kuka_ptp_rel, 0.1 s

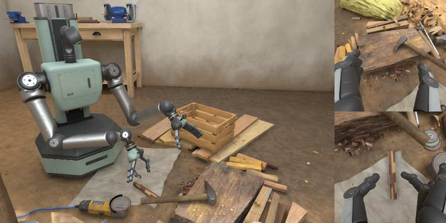R joints 33 -1 -67 80 -2 -75 149, 566 151 134, 57 12 -81, 19 -98 0, 49, tips 0 -34 145, 23 103 129, 0 33 146, -23 95 135. L joints 20 10 22 104 -48 -72 116, 678 387 306, 75 9 -65, 0 -99 -15, 126, tips 0 75 145, 23 -74 146, 0 -73 147, -23 -74 146. Torso joints 85. Camera 1431 -367 922, -72 57 -39, 62 78 0

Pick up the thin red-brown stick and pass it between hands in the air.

R: PTP_REL {A1 -0.23, A2 0.30, A3 -0.80, A4 -0.70, A5 0.68, A6 1.07, A7 0.13}
R: GRIP(41.4)
R: SET_thumb({thumb_x 0.0, thumb_y 2.0, thumb_z 0.0})
R: SET_middle({middle_x 0.0, middle_y -2.0, middle_z 0.0})
